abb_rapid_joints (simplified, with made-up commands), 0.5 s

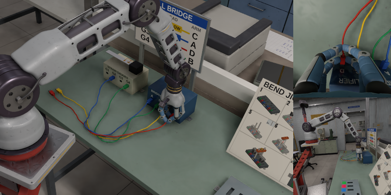R joints 26 69 84 0 28 -106, 673 -270 52, 0 0 -100, 17 98 0, 0, tips 18 -4 147, 18 6 147, -18 14 146, -18 -10 145. Torso joints 621. Base. Camera -463 -612 1141, 71 28 -64, 42 -91 6
MoveAbsJ [25.8,68.7,83.5,-0.2,28.0,-105.6], v10, fine, tool0;
g_MoveTo 0.0;
Set_thumb [18.5,-3.9,146.7];
Set_index [18.4,6.2,146.8];
Set_middle [-18.4,13.8,146.2];
Set_ring [-18.4,-10.3,144.6];
Set_torso [620.6];
Set_base [0.0,0.0,0.0];

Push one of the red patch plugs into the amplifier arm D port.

MoveAbsJ [25.6,69.3,81.6,-0.2,29.0,-105.5], v20, fine, tool0;
g_MoveTo 0.2;
Set_thumb [18.3,28.0,125.0];
Set_index [18.4,-36.1,114.3];
Set_middle [-18.4,-27.6,117.9];
Set_ring [-18.4,27.3,118.6];
Set_base [0.1,0.0,0.0];
